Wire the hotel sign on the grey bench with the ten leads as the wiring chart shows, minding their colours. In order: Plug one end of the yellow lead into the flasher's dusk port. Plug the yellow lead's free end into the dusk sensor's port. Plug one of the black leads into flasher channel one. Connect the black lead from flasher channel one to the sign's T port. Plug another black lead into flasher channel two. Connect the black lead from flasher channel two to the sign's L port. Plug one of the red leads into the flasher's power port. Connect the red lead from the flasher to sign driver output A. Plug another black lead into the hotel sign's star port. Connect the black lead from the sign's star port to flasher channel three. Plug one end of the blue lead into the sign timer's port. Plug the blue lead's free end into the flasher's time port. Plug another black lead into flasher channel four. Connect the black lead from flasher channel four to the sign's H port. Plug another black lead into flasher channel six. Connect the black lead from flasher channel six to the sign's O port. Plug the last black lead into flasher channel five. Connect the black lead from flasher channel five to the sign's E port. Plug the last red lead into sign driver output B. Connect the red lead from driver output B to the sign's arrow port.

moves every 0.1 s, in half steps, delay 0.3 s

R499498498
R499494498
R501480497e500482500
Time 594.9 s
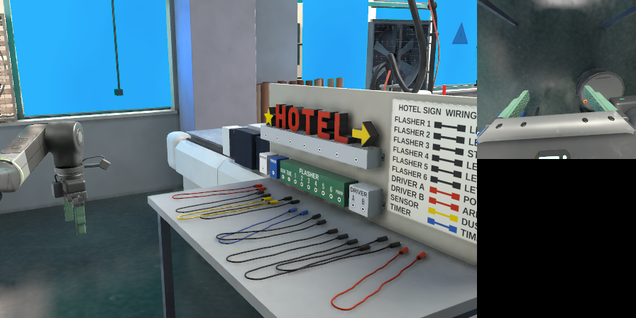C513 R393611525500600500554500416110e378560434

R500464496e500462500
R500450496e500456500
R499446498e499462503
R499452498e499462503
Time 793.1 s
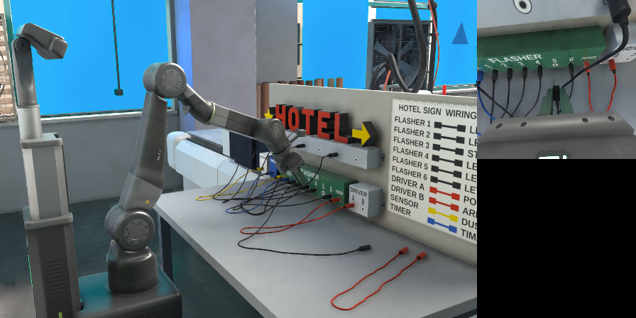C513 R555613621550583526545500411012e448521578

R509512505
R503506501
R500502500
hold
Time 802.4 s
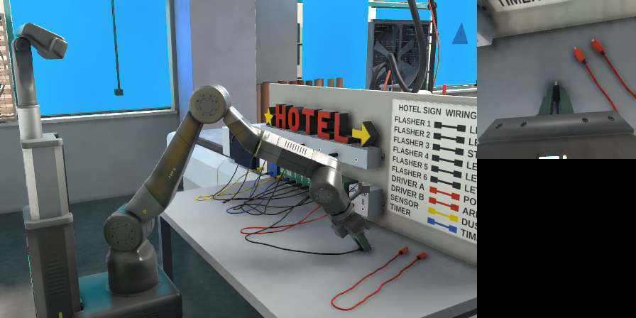C513 R585636541553582523539500408013e480535552

R480434528
R478426542
R475424557500498500500
R473426567
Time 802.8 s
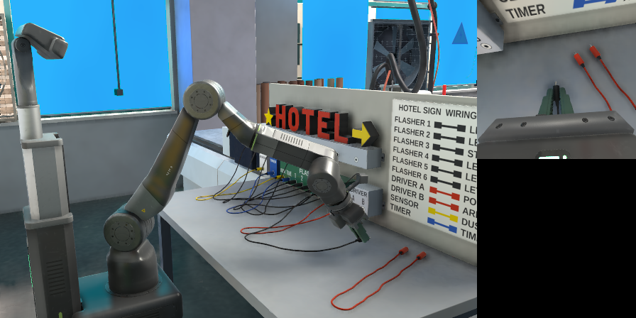C513 R583628542553582523539500408013e475532553

R469428573500498500500
R468430576
R464434576500498500500
R458438574
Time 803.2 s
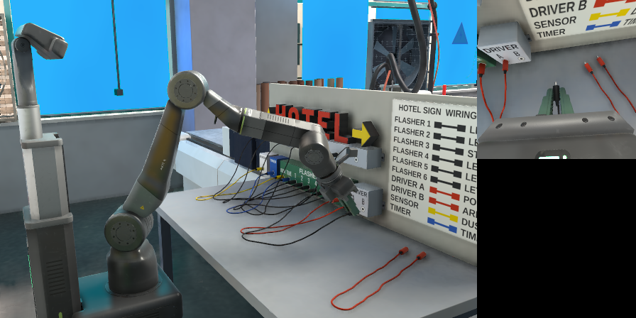C513 R578612554553582523539500408013e464525558

R452440575500496500500
R449444574
R449448574
R451450577
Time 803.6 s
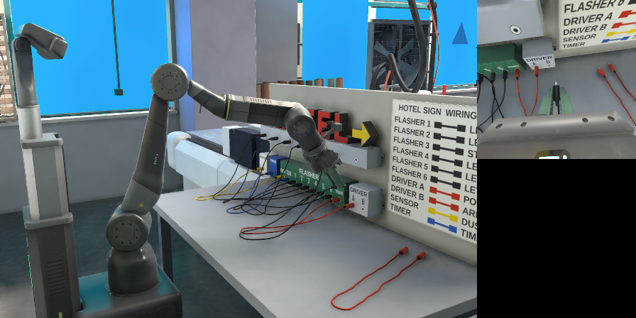C513 R570598570553582523540500408013e451520563

R456456584500498500500
R461464588500496500500
R468470594
R473474596503498501500
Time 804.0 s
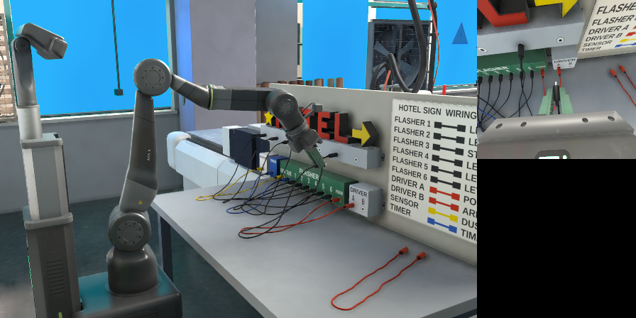C513 R560586587552582524541500409013e439517565

R481484594
R490494589500496500500
R506508580
R521520565
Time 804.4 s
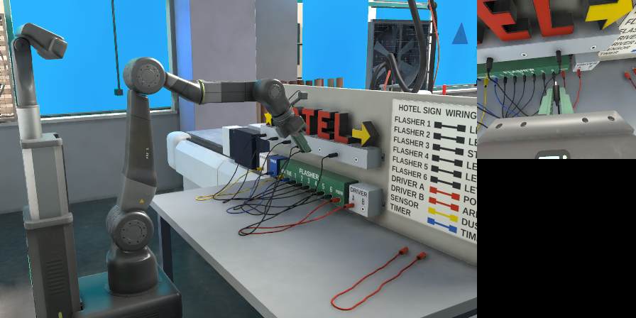C513 R552579608552582525543500410013e434517568

R530526548
R531526532502498499500
R523518515
R514508506
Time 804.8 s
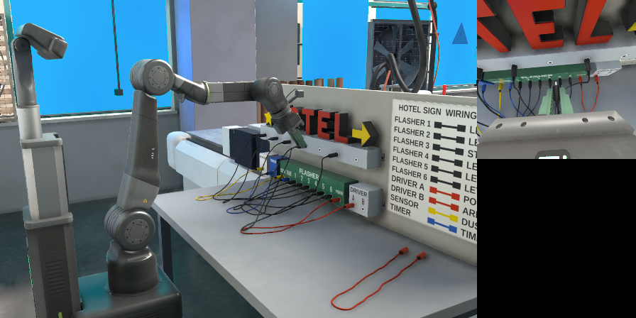C513 R553581625551582525544500410013e440518574

R505502502
hold
hold
R497498499
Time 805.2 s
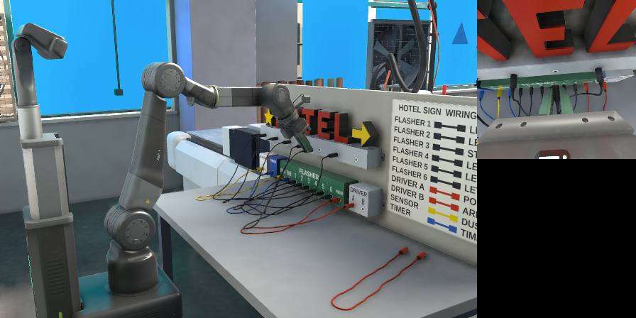C513 R559585630551582526545500411013e446520578

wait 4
R498500496
hold
hold
hold
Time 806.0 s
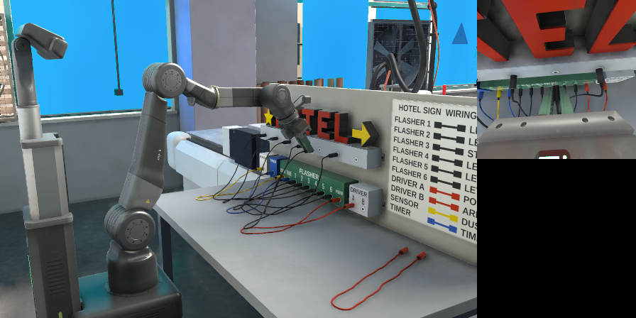C513 R559585630551582526545500411013e446521578

R503498501
R509498505
R517498507
R520498508
R521500510501502497500
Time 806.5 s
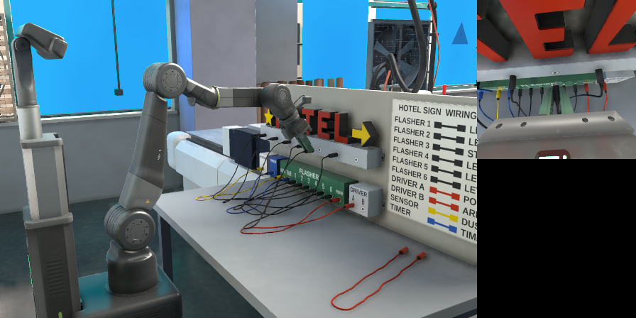C513 R560585630551582526545500411013e446521579

R521498510
R519496511
R523498511501500497500
R523498511
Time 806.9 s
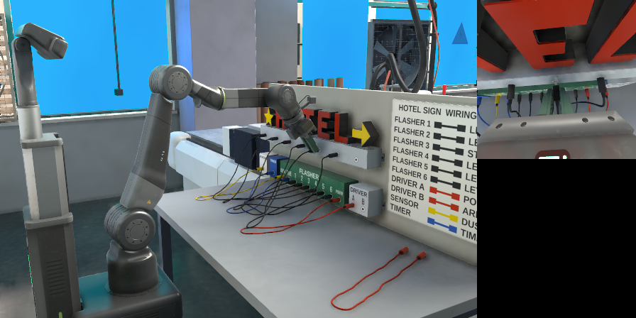C513 R565586633552582526544500410013e450522581

R522498509
R521498510504500494500
hold
hold
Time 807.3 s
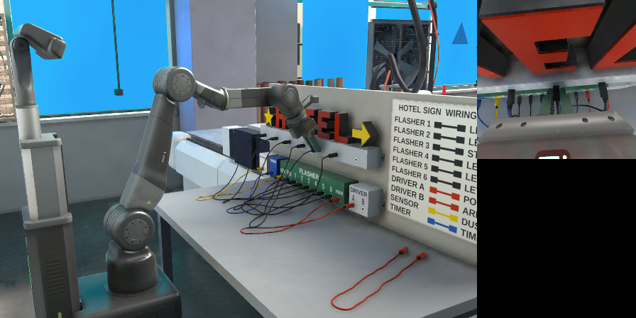C513 R566585634551583525544500410013e453524583

R508498503502500495500
R499498498501500497510
R496498497501500497509
hold
hold
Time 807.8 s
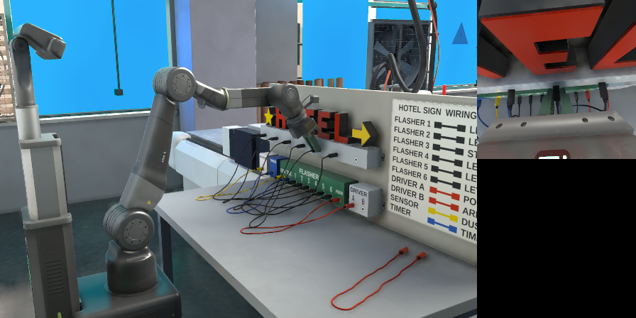C513 R566585634551582525544500410013e453524583

hold
hold
hold
hold
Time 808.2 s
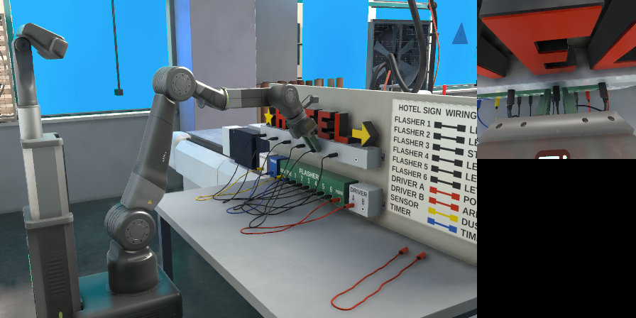C513 R566585634551582525544500410022e452523582

R491492495
R482484491
R471474481
R464468468500498500500
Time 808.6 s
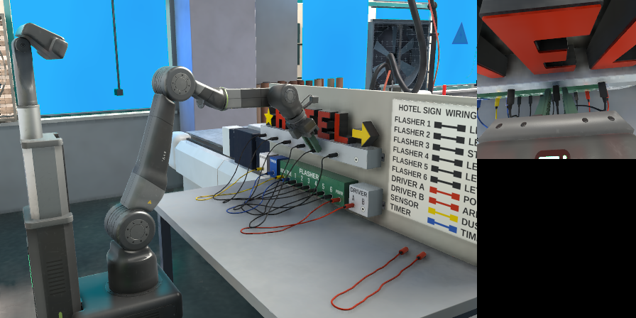C513 R566585634552582525544500410022e452523582

R465468452500496500500
R474476437501496502500
R490492420501496502500
R503506411500494500500
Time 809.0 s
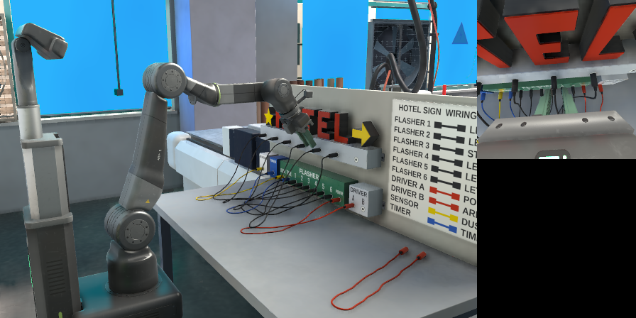C513 R560580628551582526545500411022e446521578

R517514407500492500500
R527520404500492500500
R532528406500492500500
R535532412498492501500
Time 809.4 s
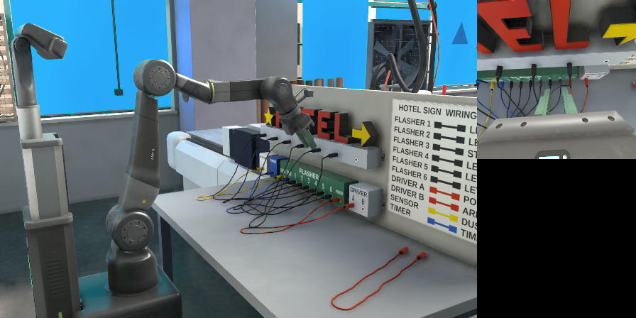C513 R559579611550582529549500413022e441518571

R538536414497494499500
R540542418499494498500
R543544419500492500500
R543546421500492500500
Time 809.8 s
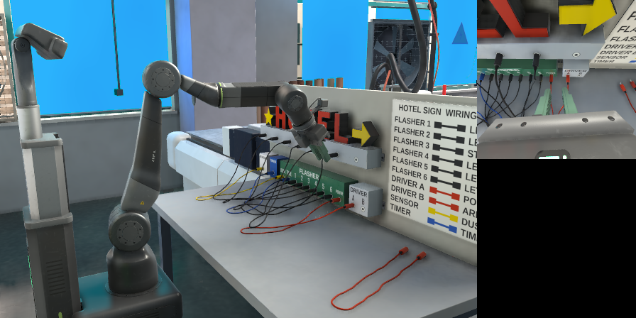C513 R566585590548582532555500416022e446519567

R543548421500494500500
R543546421500494500500
R543544421499492498500
R542546422499492498500
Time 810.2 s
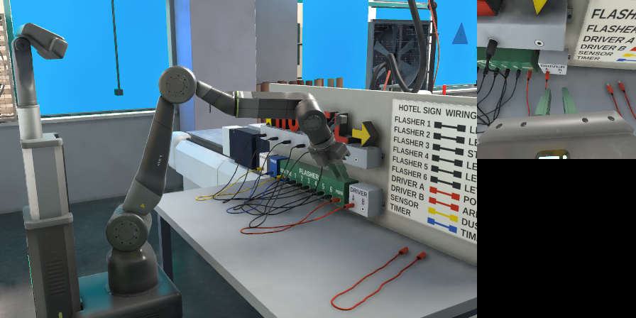C513 R576596572546582535560500420022e458523563

R542546422500492500500
R542546422500492500500
R542546422499494498500
R543546423499494498500
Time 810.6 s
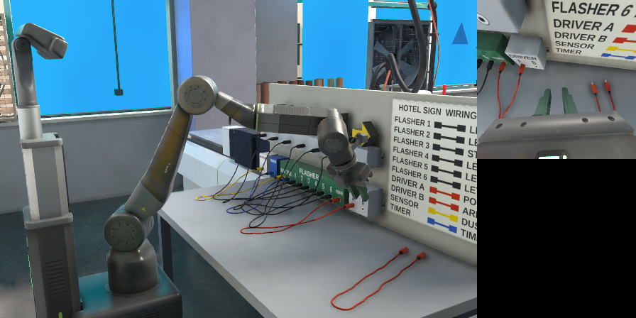C513 R587607555544582537564500423022e472530556

R543546432500494500500
R540546445500494500500
R533540464
R528534480499498498500
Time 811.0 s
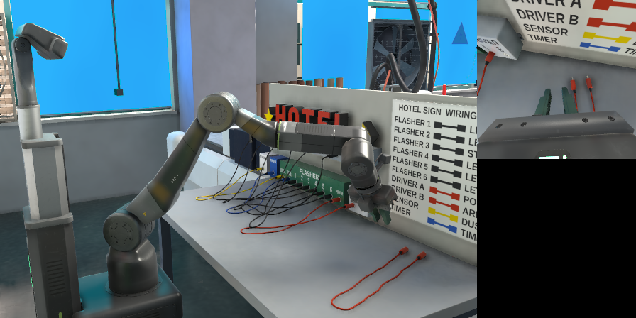C513 R597617537542582540569500427022e486540547

R518524496
R508514503
R502504504500500500500
R501500502
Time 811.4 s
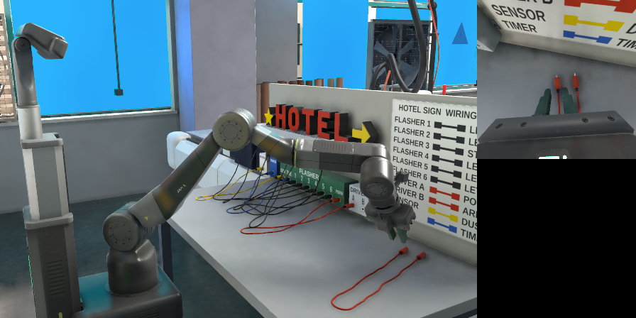C513 R604627530541582541571500429022e496551541

hold
hold
hold
hold
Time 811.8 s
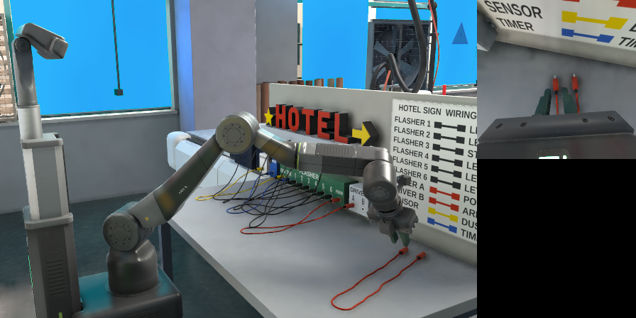C513 R606628530540582541571500429022e498553541

R496498502
R497496504
R497496504
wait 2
R503508505
R508520512
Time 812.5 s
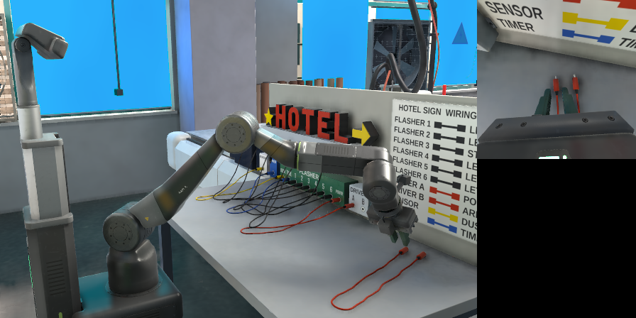C513 R605628531541582541571500429022e498553541

R513528518
R513530518
R509524513
R506514508
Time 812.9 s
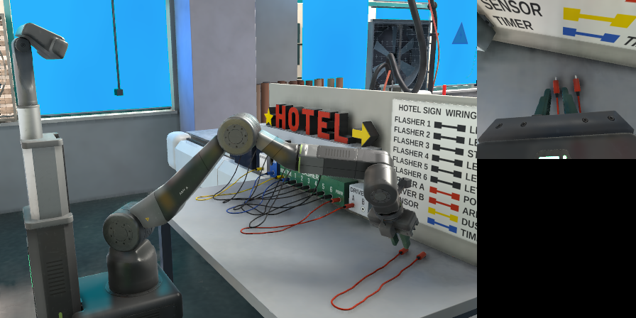C513 R607631533540582541571500429022e499554541

hold
R499500503
R496498502499500498479
hold
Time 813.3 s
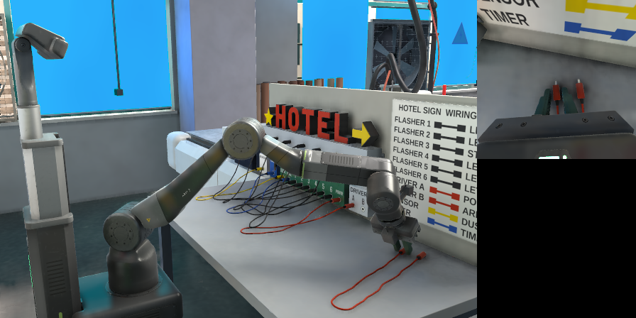C513 R609636535540582541571500429022e502557542

R498496501
hold
hold
hold
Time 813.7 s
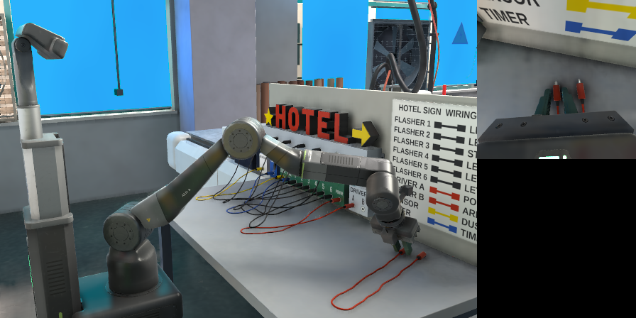C513 R609636535541582541571500429014e502557543

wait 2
R494490496
R487478491
R479462488
R471450487500502500500
R466434494498504501500
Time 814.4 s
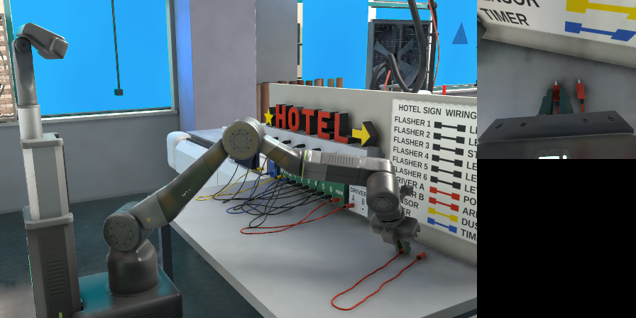C513 R609636535541582541571500429012e502557542

R465420506499508503500
R464414527501510502500
R466416544500512500500
R464426558500512500500
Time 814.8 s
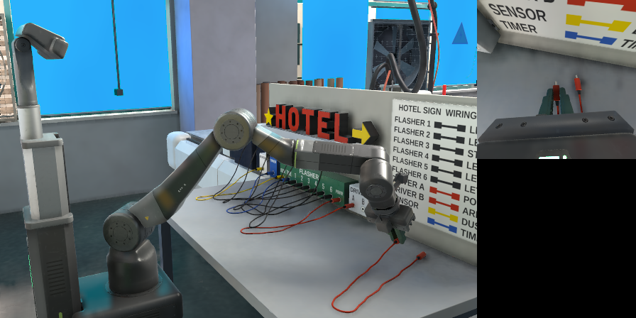C513 R604625532542582540570499428012e495550542

R462440568500512500500
R458460574500514500500
R456480582500514500500
R453504586500514500500
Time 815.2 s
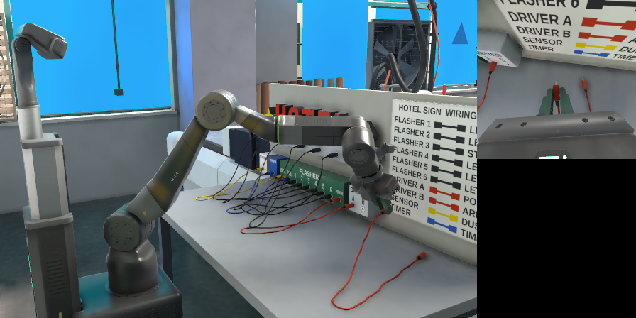C513 R596608541544582536563500422012e483538549

R455522585500514500500
R461538579500512500500
R468548571500512500500
R483554557500510500500
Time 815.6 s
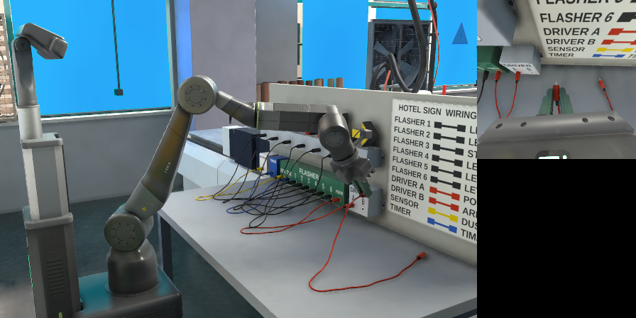C513 R587603559548582531554500416012e471529558

R497552544500506500500
R511546530
R516534519
R513522509
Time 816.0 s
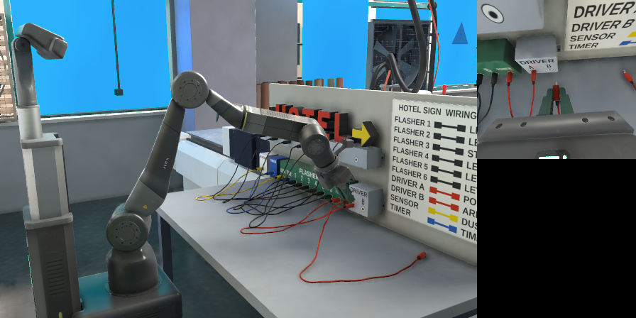C513 R581613574551582526546500411012e466527565

R507512505
R502504504500502500500
R501500502
hold
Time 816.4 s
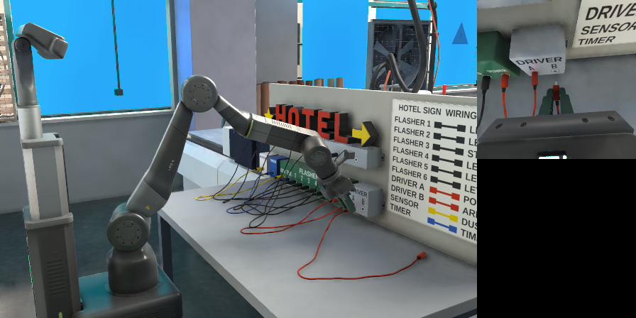C513 R584622579551582526545500411012e472530568

hold
hold
hold
hold
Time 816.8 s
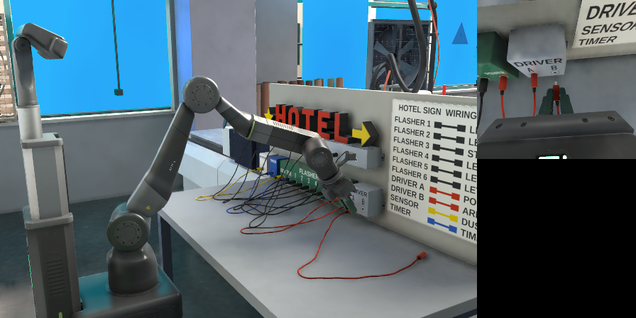C513 R585623579551582525544500410012e472530568

R497500499
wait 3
R502498504
R508498507501500497500
R513498509
R519498511
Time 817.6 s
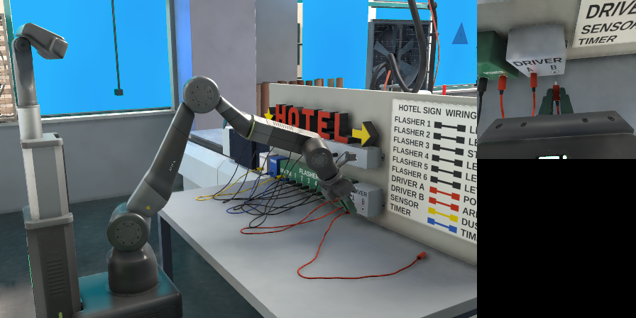C513 R585623579551582525544500410012e473530568

R521498512
R519498511501500497500
R518496509
R521496512
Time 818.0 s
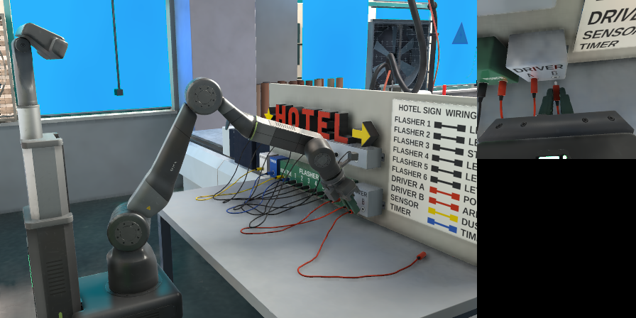C513 R588623581552582526544500410012e475532569

R521496512503500496500
R521496510
hold
hold
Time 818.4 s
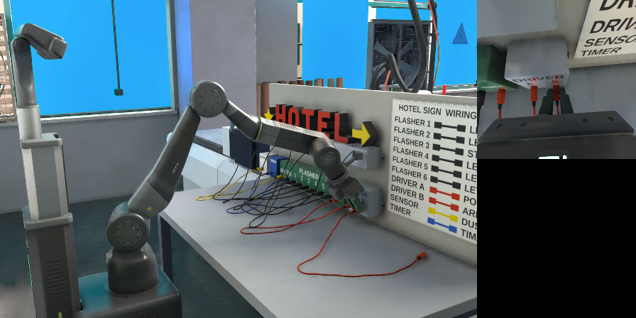C513 R591623583551582526544500410012e478534570

R509498505501500493500
R498498501500500496510
R497498499501500497509
hold
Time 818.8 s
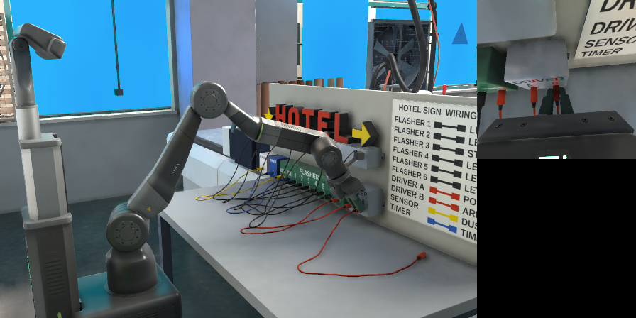C513 R591623583550582526545501411012e479534570

R498498501
hold
hold
hold
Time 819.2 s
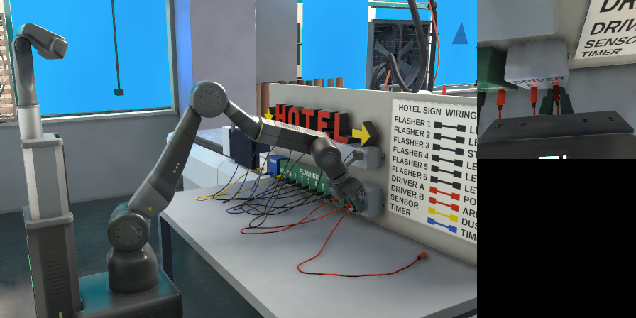C513 R591623583551582526545500411012e478534570

hold
hold
hold
R490490498
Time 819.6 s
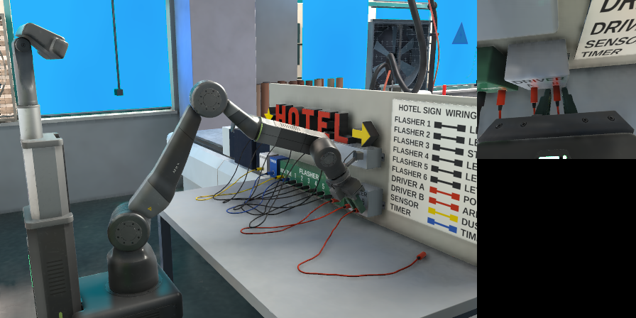C513 R591623583552581526545500411021e477533570

R482482491
R471474481
R464470471500498500500
R467468456500496500500
R477474440498492501500
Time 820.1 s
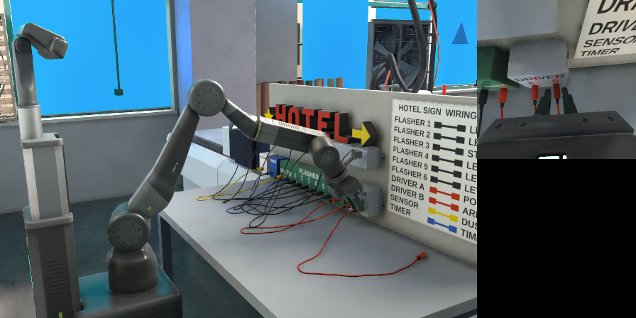C513 R590621582552581526545500411021e475532569

R500486427498490501500
R521500416500488500500
R538510410500486500500
R547512410500484500500
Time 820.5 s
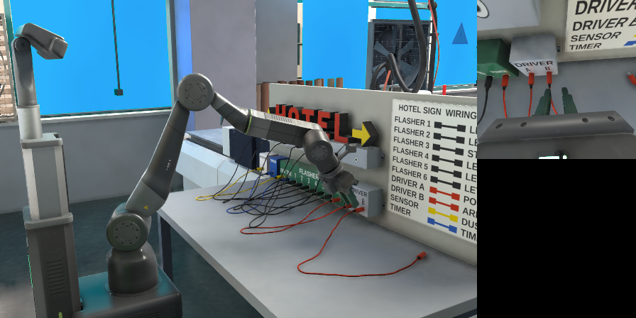C513 R583615572551581528548500412021e469528564

R550514411500484500500
R549514409500484500500
R549514409500484500500
R550516411499486498500
